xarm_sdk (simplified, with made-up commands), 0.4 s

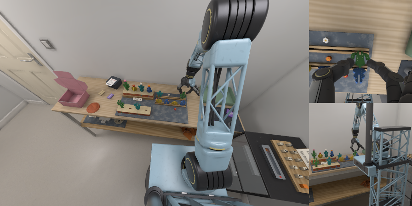R 675 -23 942, 0 0 -100, -6 -100 0, 31, tips 0 -28 176, 30 124 157, 0 26 178, -30 124 157. Camera 14 208 1650, 59 4 -81, 7 -100 0
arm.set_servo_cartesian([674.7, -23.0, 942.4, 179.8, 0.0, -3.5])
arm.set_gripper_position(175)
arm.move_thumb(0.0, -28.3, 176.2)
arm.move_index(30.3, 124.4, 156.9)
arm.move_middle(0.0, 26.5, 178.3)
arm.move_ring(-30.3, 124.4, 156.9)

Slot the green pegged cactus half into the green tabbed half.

arm.set_servo_cartesian([674.3, -22.9, 939.4, 179.8, -0.1, -3.6])
arm.set_gripper_position(36)
arm.move_thumb(0.0, -20.7, 174.7)
arm.move_index(30.3, 122.3, 159.0)
arm.move_middle(0.0, 15.9, 176.3)
arm.move_ring(-30.3, 122.3, 159.0)
